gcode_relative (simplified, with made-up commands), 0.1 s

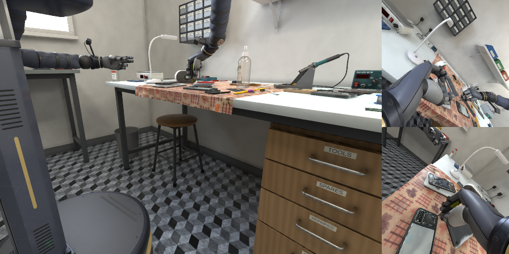R 592 -109 816, 2 18 -98, 20 96 18, 3, tips 15 38 124, 24 56 125, 6 55 124, -10 43 56, -22 42 51. L 470 230 905, 29 -96 0, -96 -29 0, 35, tips 15 -22 124, 24 -72 125, 6 -72 125, -10 -40 66, -22 -39 59. Base. Camera -222 -693 856, 77 56 -29, 59 -81 0

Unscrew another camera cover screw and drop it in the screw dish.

T1 G91 G1 X0.4 Y0.4 Z0.0 A0.1 B-0.2 C0.9 S0.0
T2 G91 G1 X0.0 Y0.0 Z0.0 A0.0 B0.0 C0.0 S34.6
